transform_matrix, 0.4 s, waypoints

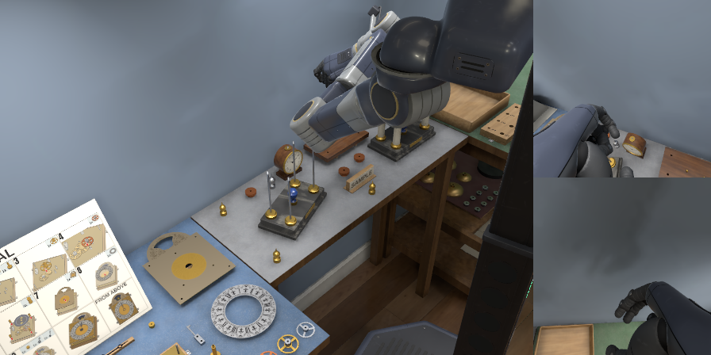R 347 -678 1349, 1 -1 -100, 70 -72 1, 37, tips 15 21 124, 23 72 125, 6 73 125, -10 41 66, -22 39 59. L 424 -161 1145, 21 -31 -93, -86 -52 -2, 25, tips 16 -19 107, 16 -74 108, 6 -43 74, -10 -40 66, -21 -39 60. Base. Camera -200 972 1889, 48 -61 -63, -82 -57 -7
right matrix: 0.718 0.696 0.006 0.347 0.696 -0.718 -0.007 -0.678 -0.001 0.009 -1.000 1.349; gripper: 0.037; thumb: 0.015 0.021 0.124; index: 0.023 0.072 0.125; middle: 0.006 0.073 0.125; ring: -0.010 0.041 0.066; little: -0.022 0.039 0.059
left matrix: 0.475 -0.855 0.207 0.424 -0.797 -0.518 -0.311 -0.161 0.373 -0.018 -0.928 1.145; gripper: 0.025; thumb: 0.016 -0.019 0.107; index: 0.016 -0.074 0.108; middle: 0.006 -0.043 0.074; ring: -0.010 -0.040 0.066; little: -0.021 -0.039 0.060
base: 0.000 0.000 0.000

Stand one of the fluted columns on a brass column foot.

right matrix: 0.719 0.695 0.006 0.347 0.695 -0.719 0.000 -0.686 0.005 0.005 -1.000 1.345; middle: 0.006 0.072 0.125; ring: -0.010 0.040 0.066
left matrix: 0.475 -0.855 0.208 0.423 -0.799 -0.518 -0.305 -0.168 0.368 -0.022 -0.929 1.145; thumb: 0.016 -0.018 0.107; ring: -0.010 -0.041 0.066
base: -0.011 -0.085 -0.016
